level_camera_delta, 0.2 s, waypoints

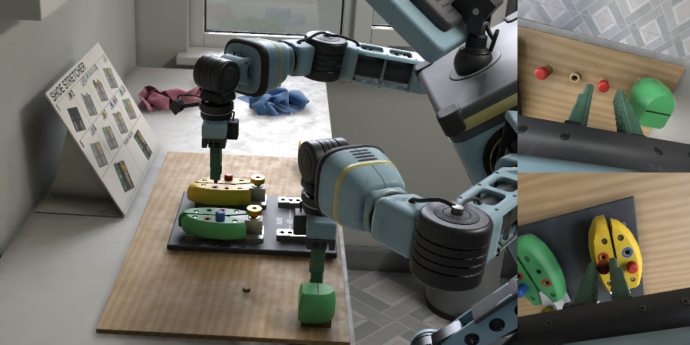R -67 653 1525, 1 100 0, 5 0 100, 16. L 123 695 1196, -1 100 0, -4 0 -100, 30. Base. Camera 757, 1 39 92, 100 -3 0

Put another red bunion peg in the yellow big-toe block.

R499501501500500501484 L500500500 B500500500
